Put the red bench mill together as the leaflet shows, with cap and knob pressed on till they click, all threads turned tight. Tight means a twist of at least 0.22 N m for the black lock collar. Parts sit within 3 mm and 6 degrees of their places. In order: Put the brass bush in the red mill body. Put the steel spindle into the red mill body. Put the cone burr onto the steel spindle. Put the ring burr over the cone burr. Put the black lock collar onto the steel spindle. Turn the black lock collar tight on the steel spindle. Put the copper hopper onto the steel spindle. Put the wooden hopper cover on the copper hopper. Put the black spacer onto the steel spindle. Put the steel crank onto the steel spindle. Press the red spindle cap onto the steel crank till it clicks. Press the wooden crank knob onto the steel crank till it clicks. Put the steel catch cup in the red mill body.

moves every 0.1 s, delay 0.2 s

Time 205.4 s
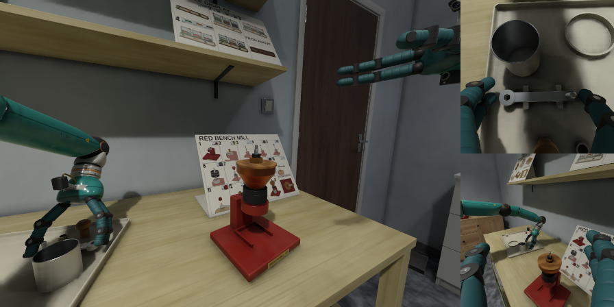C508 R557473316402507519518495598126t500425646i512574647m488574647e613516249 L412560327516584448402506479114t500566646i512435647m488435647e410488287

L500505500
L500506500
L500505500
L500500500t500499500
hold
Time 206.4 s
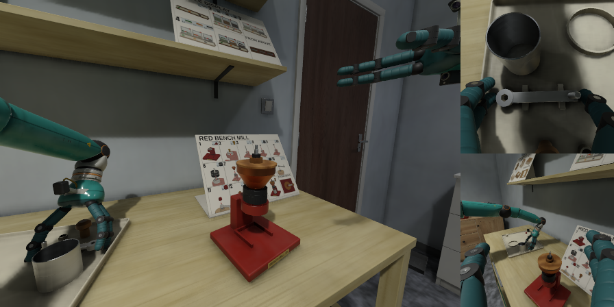C508 R557473316402507519518495598126t500425646i512574647m488574647e613516249 L412562327516584448402505479113t500566646i512435647m488435647e411490288

L500497500t500488500i500512500m500512500
L500496500t500489500i500512500m500512500
L500497500t500497500i500499500m500501500
Lt500501501i500499500m500504501
Lt500496502i500502501m500508502
Lt500492502i500507501m500511502
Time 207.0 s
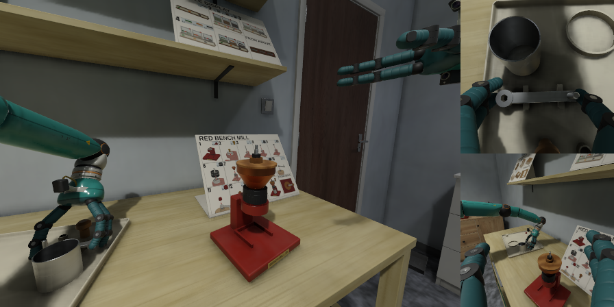C508 R557473316402507519518495598126t500425646i512574647m488574647e613516249 L412561327516584448402506479101t500559645i512443647m488440646e410488287

Lt500490501m500508501
Lt500488500i500507500m500512500
Lm500513500
Li500504500m500515501
Li500503500m500517501
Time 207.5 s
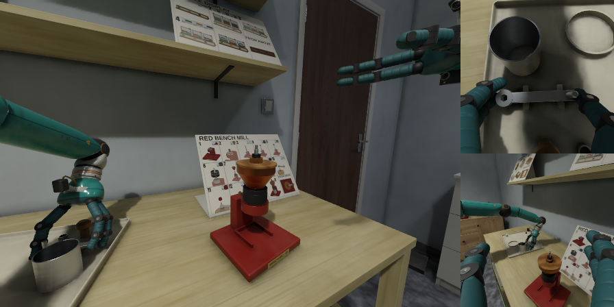C508 R557473316402507519518495598126t500425646i512574647m488574647e613516249 L412561327516584448402506479094t500557646i512452647m488440646e410488287

Lt500490501
L500496500
L500488500
L501478499500502500500
L504468497500505500500
L506459495500508500500
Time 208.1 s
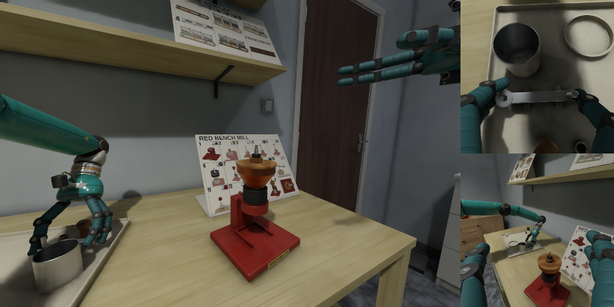C508 R557473316402507519518495598126t500425646i512574647m488574647e613516249 L412556327515584448402506480093t500557646i512455647m488441646e408484287

L508452494500511499500
L510448492500513499500
L511446491499515500500
L512447492499516500500
L514447492499517499500
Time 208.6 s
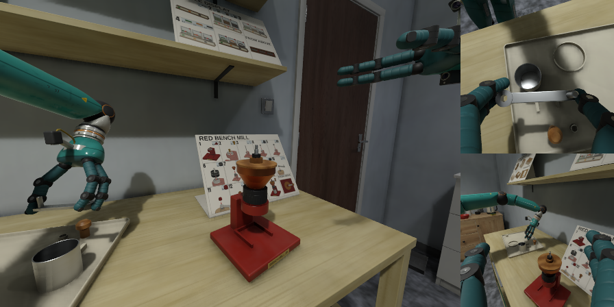C508 R557473316402507518518495598126t500425646i512574647m488574647e613516249 L416530323504584446400506502093t500557646i512455647m488441646e402464283

L515449493499519500500e511464496
L519453494499523500500e520459497
L522459496499525500500e526461497
L522464497499526500500e525468497
L523468498500527500500e524472496
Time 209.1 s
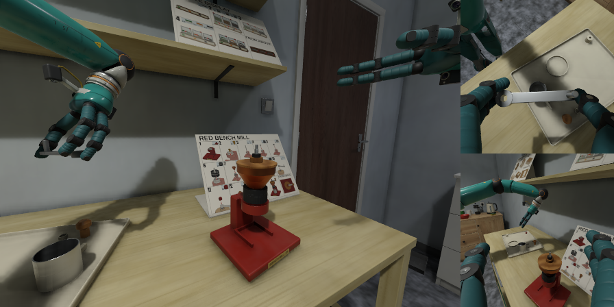C508 R558473316402507518518495598126t500425646i512574647m488574647e613516249 L425504320482584448409506541093t500557646i512455647m488441646e409444281

L523475500499526500500e523478496
L526478502499526499500
L528485504499526499500e525486500
L530489506500526500500e528485499
L533495508500526500500e528491501
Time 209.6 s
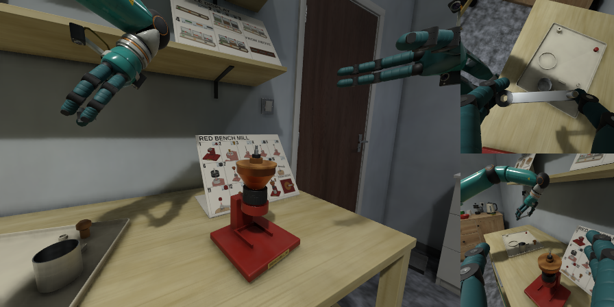C508 R557474317402507518518495598126t500425646i512574647m488574647e613516249 L439490320460584463441507580093t500557646i512455647m488441646e422433280

L534499510500526500500e527497503
L535500511500526500500
L537502510499526499500
L541505511499526499500
L544504512500526500500
